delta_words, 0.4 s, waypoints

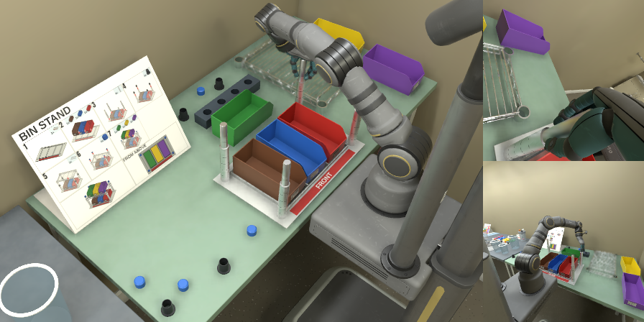R 187 978 1228, 0 100 0, 99 0 -14, 17, tips 13 23 105, 18 53 106, 3 51 105. Base. Camera 1146, 1 74 67, 100 -1 0

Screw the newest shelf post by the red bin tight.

R up 1 ccw 58 open 9t500497500i500506500m500507500
